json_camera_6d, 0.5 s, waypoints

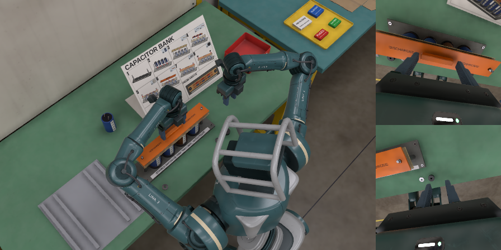R 162 -101 1494, 3 52 85, 70 -61 35, 34. L -56 14 1458, 1 53 85, 71 -60 37, 92. Base. Camera 1394, -1 -52 -85
{"right": {"position": [0.162, -0.101, 1.494], "rotation": [-0.709, -0.592, 0.383, 0.705, -0.615, 0.355], "gripper": 0.034}, "left": {"position": [-0.056, 0.014, 1.458], "rotation": [-0.703, -0.599, 0.383, 0.711, -0.599, 0.369], "gripper": 0.092}, "base": [0.000, 0.000, 0.000]}

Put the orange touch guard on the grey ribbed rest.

{"right": {"position": [0.162, -0.101, 1.494], "rotation": [-0.709, -0.592, 0.383, 0.705, -0.615, 0.355], "gripper": 0.034}, "left": {"position": [-0.055, 0.020, 1.468], "rotation": [-0.703, -0.600, 0.382, 0.711, -0.599, 0.368], "gripper": 0.052}, "base": [0.000, 0.000, 0.000]}
